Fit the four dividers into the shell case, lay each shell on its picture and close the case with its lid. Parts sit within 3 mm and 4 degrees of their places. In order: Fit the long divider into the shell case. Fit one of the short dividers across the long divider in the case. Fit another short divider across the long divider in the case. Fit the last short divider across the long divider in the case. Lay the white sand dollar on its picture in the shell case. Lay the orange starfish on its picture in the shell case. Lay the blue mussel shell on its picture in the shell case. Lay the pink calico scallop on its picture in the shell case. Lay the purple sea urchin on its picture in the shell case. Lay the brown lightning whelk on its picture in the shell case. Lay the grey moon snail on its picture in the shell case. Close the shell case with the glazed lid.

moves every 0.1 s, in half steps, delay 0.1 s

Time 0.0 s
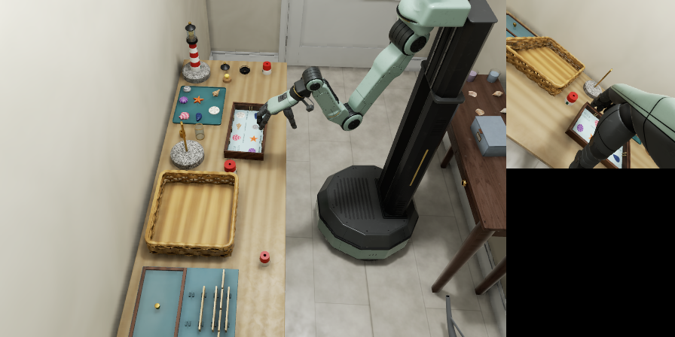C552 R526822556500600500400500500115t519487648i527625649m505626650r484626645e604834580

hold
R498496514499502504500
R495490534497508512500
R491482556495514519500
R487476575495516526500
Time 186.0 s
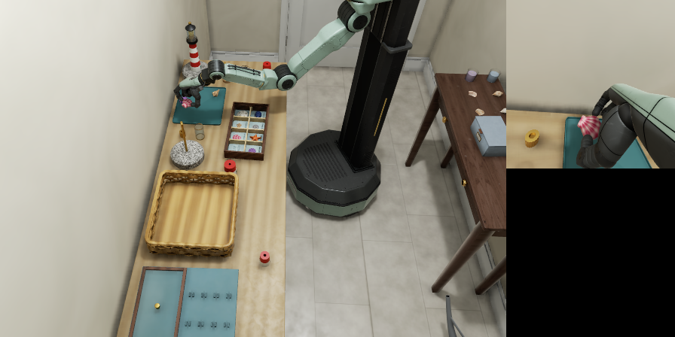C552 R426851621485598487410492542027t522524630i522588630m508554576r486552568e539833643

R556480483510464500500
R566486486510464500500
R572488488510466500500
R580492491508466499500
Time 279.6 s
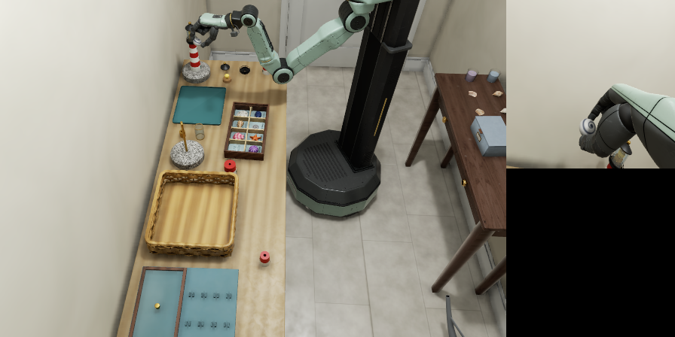C552 R443788651442581497420443521019t519530649i520583650m508552583r487549573e539837656

R534546475512474524500
R534556475512476524500
R532560475512476524500
R528556479510478520500
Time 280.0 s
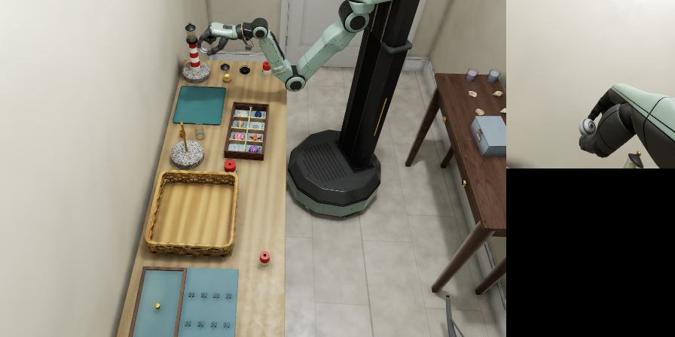C552 R449799645429570492430428500019t519530649i520583650m508552583r487549573e559852659

R522544486508484514500
R514526492504490510500
R504512496
R500504498
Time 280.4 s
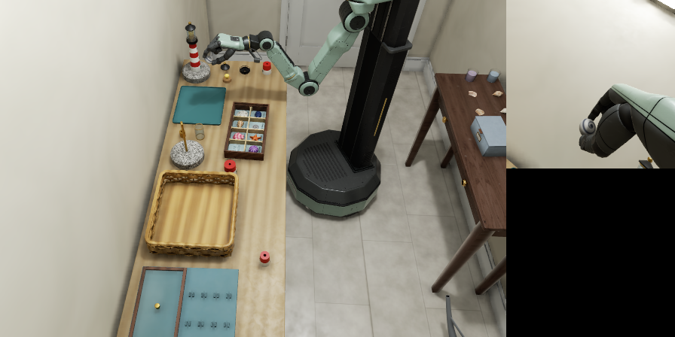C552 R453805643424564489436423491019t519530649i520583650m508552583r487549573e570857661

hold
hold
B500500501
B499500506
B498500513
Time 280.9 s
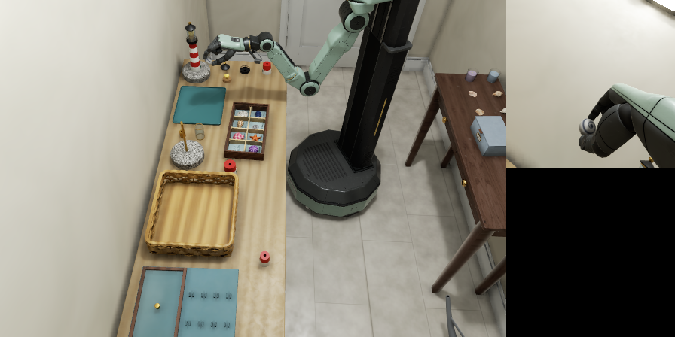C552 R453805642424564488436423491019t519530649i520583650m508552583r487549573e570857661

B497500519
B496500525
R500500498 B495500531
B494500537
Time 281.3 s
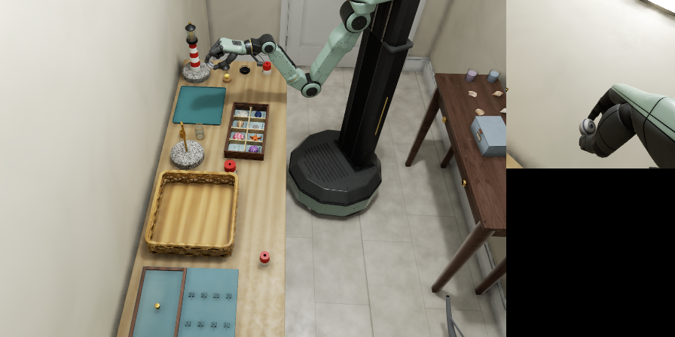C552 R457805629425564483437423486019t519530649i520583650m508552583r487549573e572857657

B494500542
R502500498 B493500547
B492500552
B491500556
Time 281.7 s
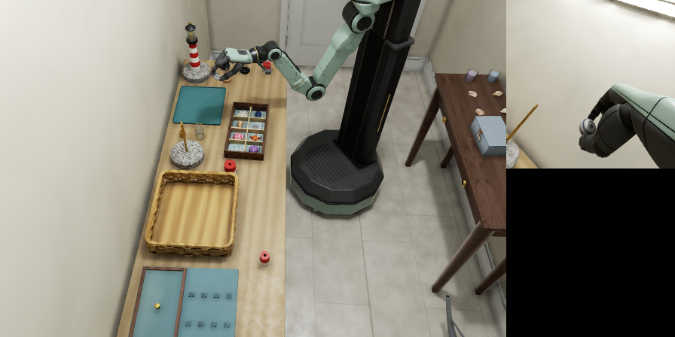C552 R466805609428564474439423479019t519530649i520583650m508552583r487549573e578857650

B491499559
B491499562
B490499563
B490499565
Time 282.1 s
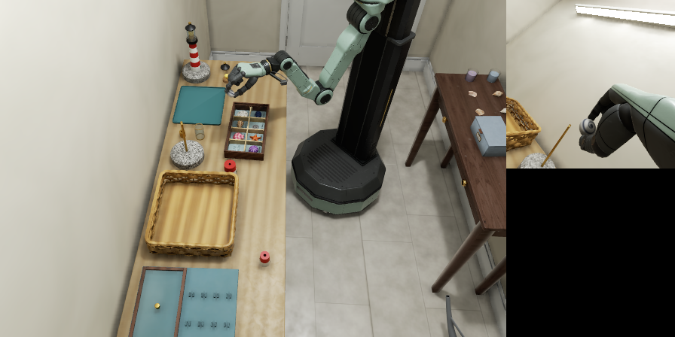C552 R487805578435564459445423466019t519530649i520583650m508552583r487549573e587857643

B490499567
B489499568
R501500498 B489499567
B490499566
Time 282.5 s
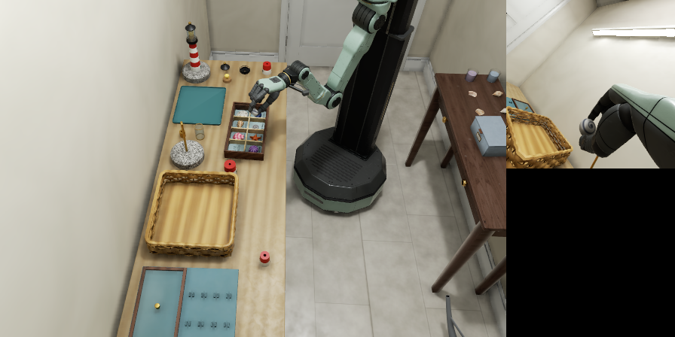C552 R514805553445564447453423456019t519530649i520583650m508552583r487549573e598857636

B490499565
B490499563
B491499560
R499500501 B491499558
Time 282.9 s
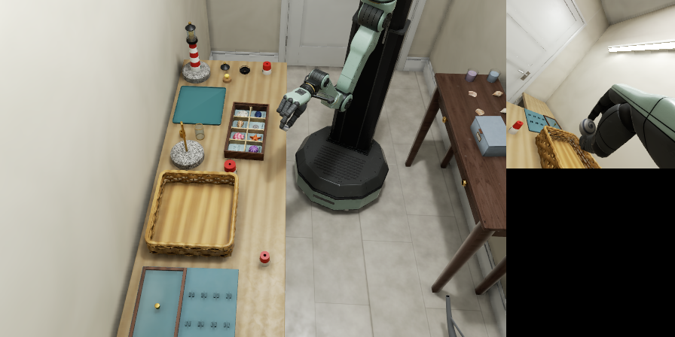C552 R540805536455564438462423448019t519530649i520583650m508552583r487549573e609857633

B491499555
B492499550
B493499545
B494499541
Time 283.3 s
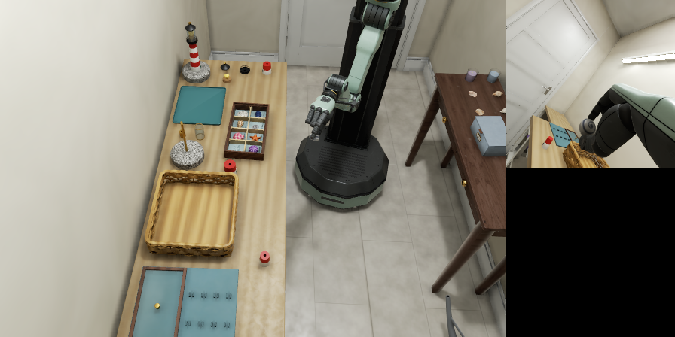C552 R567805525466564431471423443019t519530649i520583650m508552583r487549573e619857632

B495500536
R498500501 B496500530
B496500524
B497500518
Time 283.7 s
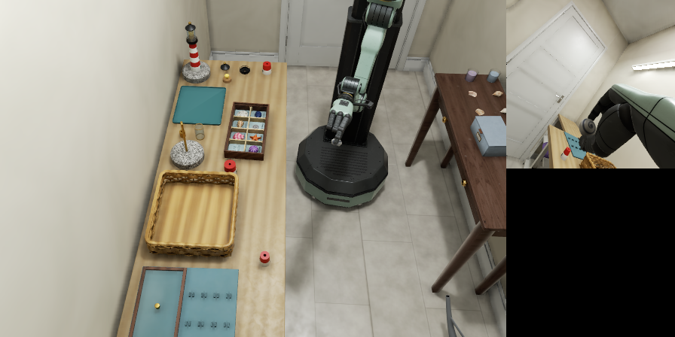C552 R584805520473564428477423440019t519530649i520583650m508552583r487549573e625857632

R498500501 B499500512
B499500505
B494500496
B482500485
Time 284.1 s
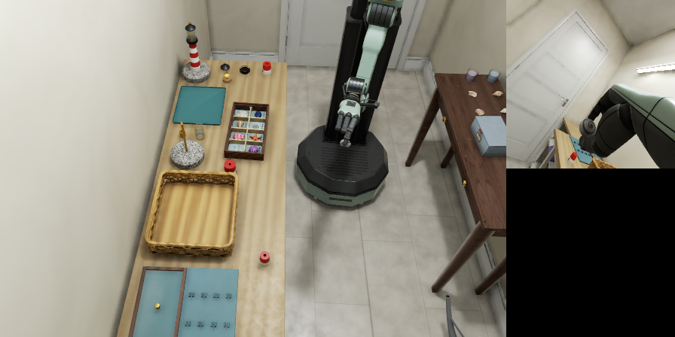C552 R588805519475565428478424439019t519530649i520583650m508552583r487549573e626857633

B468500473
R499494510 B458501463
B454502458
R498500504 B455502460
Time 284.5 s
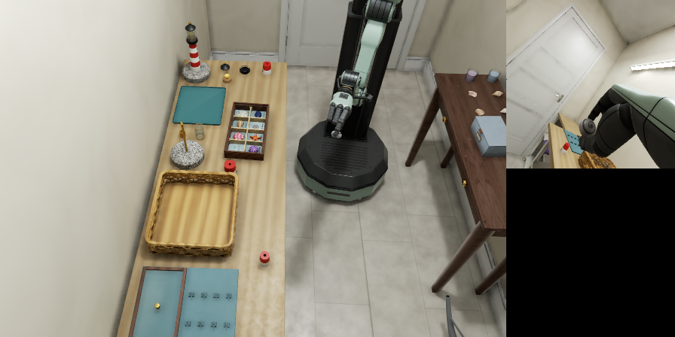C552 R575805543468564430473423442019t519530649i520583650m508552583r487549573e623857651

B461501467
R502502496 B472501477
B486500487
R501504492
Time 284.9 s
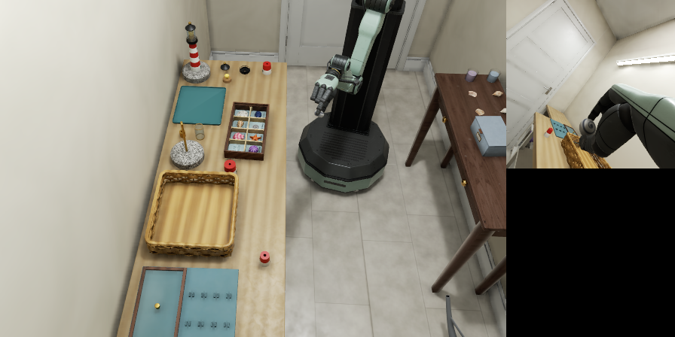C552 R566804562463564433468423444019t519530649i520583650m508552583r487549573e622857666

hold
hold
hold
hold
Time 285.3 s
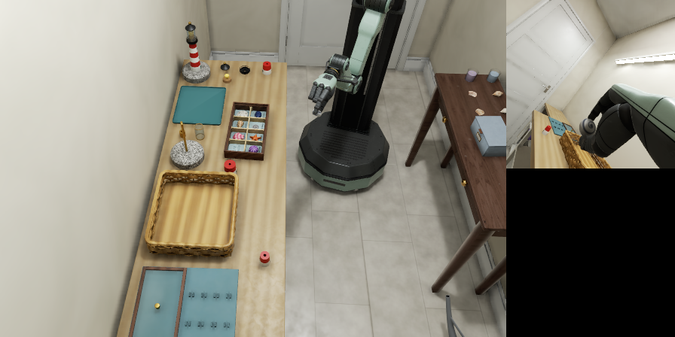C552 R566805560463564433468424444019t519530649i520583650m508552583r487549573e622857665

hold
R499504498
hold
hold
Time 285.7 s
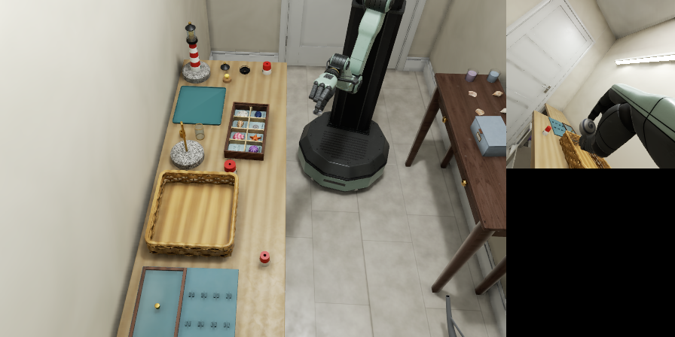C552 R567805561463564433468423444019t519530649i520583650m508552583r487549573e623857665

R489502509507496502500
R477504516515492506500
R464506526522488508500
R456508532527484509500
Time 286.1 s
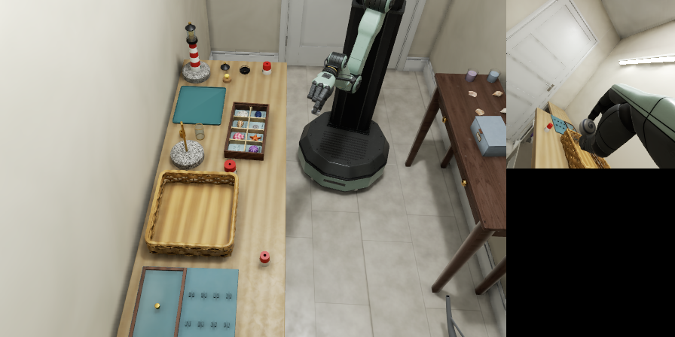C552 R562806564464569438475428435019t519530649i520583650m508552583r487549573e618856664

R452512535529482511500
R450514537530482512500
R448520538528480513500
R447524539527478512500
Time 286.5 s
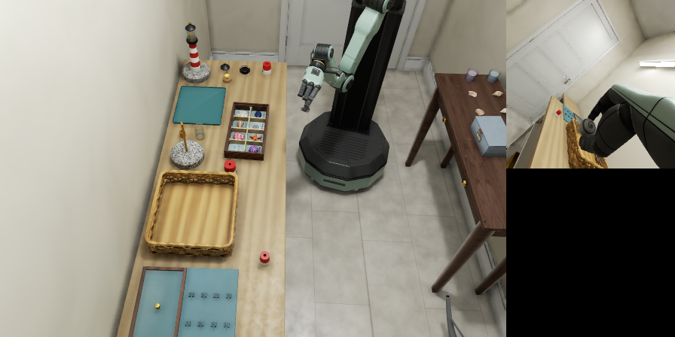C552 R553809572465578448489441420019t519530649i520583650m508552583r487549573e606851663

R444530542525478513500
R444536542525476513500
R444540542524476511500
R442542543523476513500
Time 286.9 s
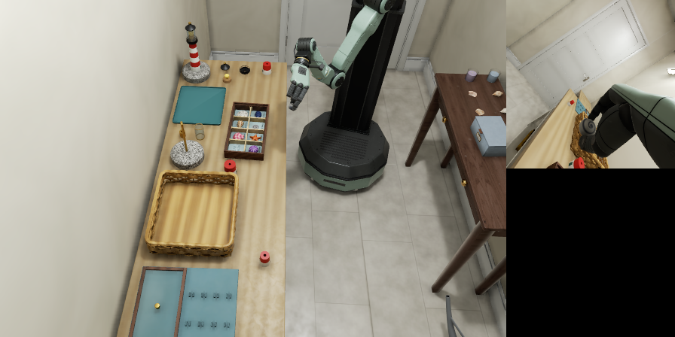C552 R539818582465584458513460409019t519530649i520583650m508552583r487549573e595846666

R442546543523474513500
R442550543523474510500
R442552543524474504500
R444552542524472501500
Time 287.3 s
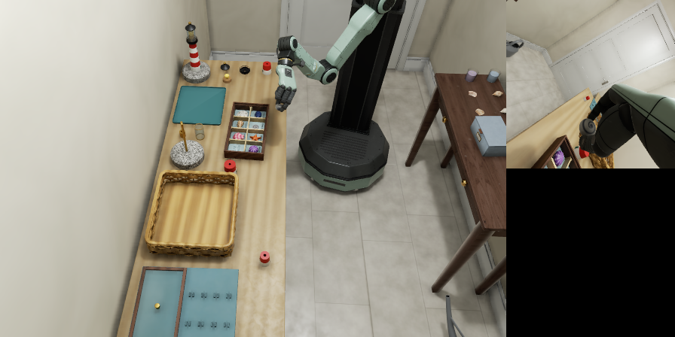C552 R527828591466587465532475408019t519530649i520583650m508552583r487549573e586841669

R447550536525474496500t502505499i500496499m500500499
R451548531524476489500
R458544528523480484500
R464542523522482483500
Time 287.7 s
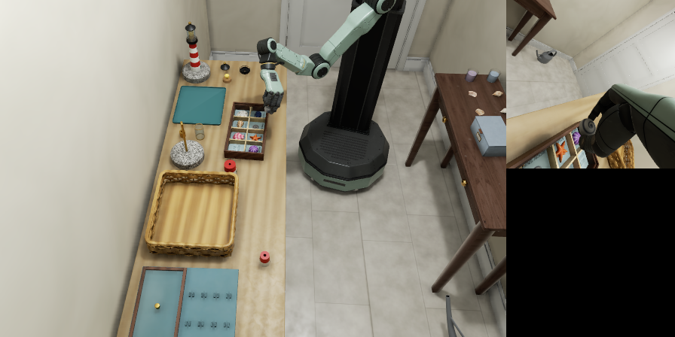C552 R515840600480595477550490414019t521530649i520584650m508552582r487549573e575831668

R468538520520484484500
R470534516519486485500
R474532515517486486500
R479530512514488489500
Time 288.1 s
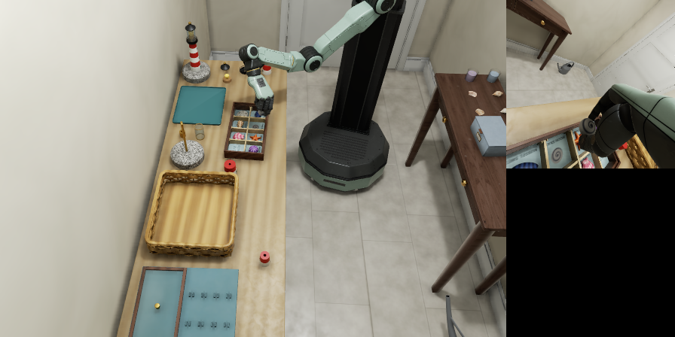C552 R509849605494599489560495420019t521530649i520584650m508552582r487549573e565819665

R481530512511490491500t499504499
R483530511509492493500
R485532510509492493500
R491538505
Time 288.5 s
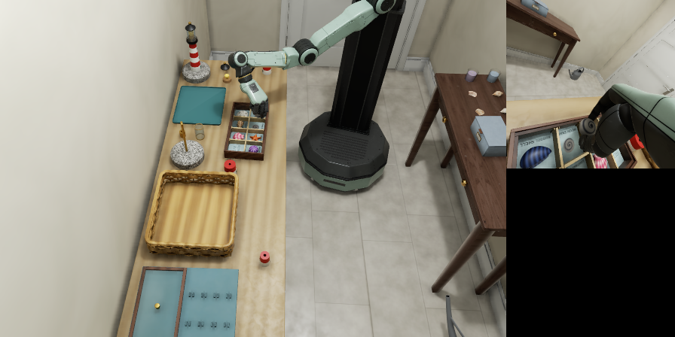C552 R506856608502600497565496424019t520530648i520584650m508552582r487549573e559807663

R497540502504498499500
R500526500
R499506498
R500502500
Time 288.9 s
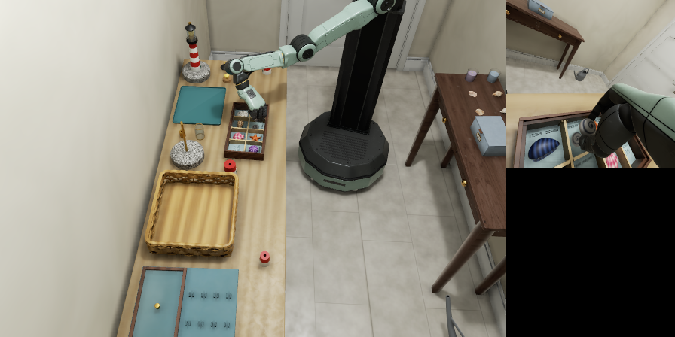C552 R505861608502600499566497425019t520530648i520584650m508552582r487549573e558805663

hold
hold
hold
R500516500
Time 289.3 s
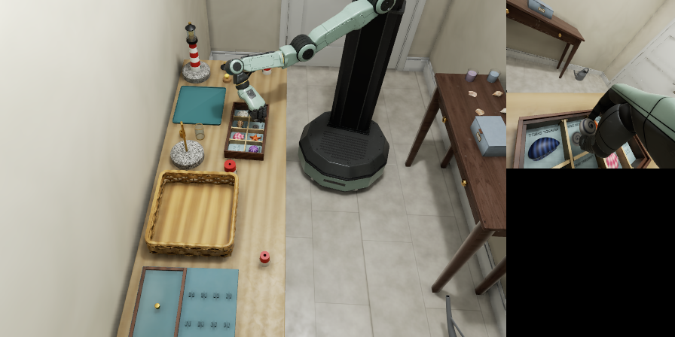C552 R505861608502600499566497425019t520530648i520584650m508552582r487549573e558805663

R500532500
R500540500498500501500
R500538500500502503500
R500530500
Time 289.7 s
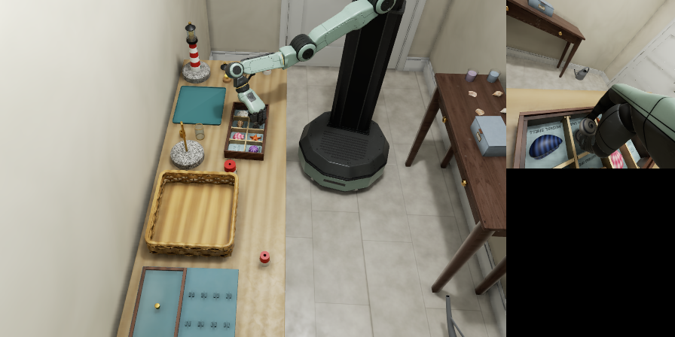C552 R505868608502600498566497425019t520530648i520584650m508552582r487549573e559806663

R500518500
hold
R500504500
hold
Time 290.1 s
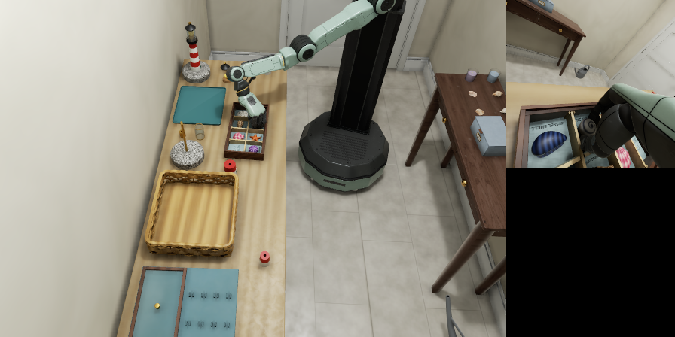C552 R505872608501600498565498424019t520530648i520584650m508552582r487549573e559805663

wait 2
Rt500502500i500498500
Rt501500500i500499500
Rt500499500i500501500
hold
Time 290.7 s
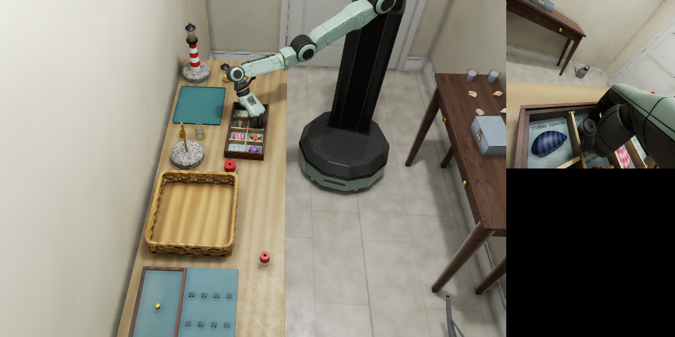C552 R505872608501600498565498424020t520529649i520584650m508552582r487549573e559805663

Rt500499500i500501500
Ri500501500
R500492500t500498500m500500502r500500501
R500480500
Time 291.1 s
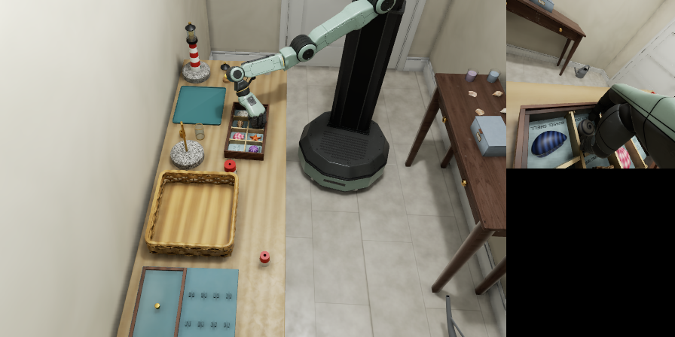C552 R505871608501600498565498424022t520528649i520586650m508552582r487549574e559805663

R500466500m500500503r500499503
R500450500m500500503r500499504
R496448495r500499504
R489458489m500500503
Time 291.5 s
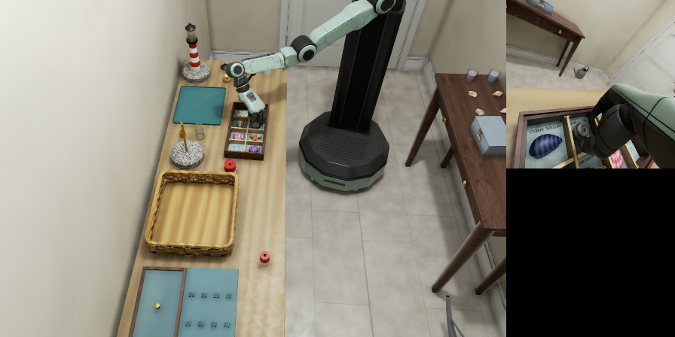C552 R505863608501600498565498424023t520527649i520586650m508552586r487548577e559806663

R487472487m500500503r500500502
R493488495
R499498498m500501502
hold
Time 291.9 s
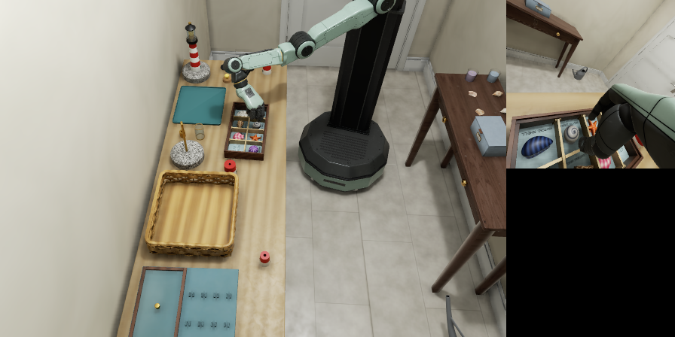C552 R503858606501600499565498424023t520527649i520586650m508552589r487548580e557800661

hold
hold
R500496500
R500494500
R500496500
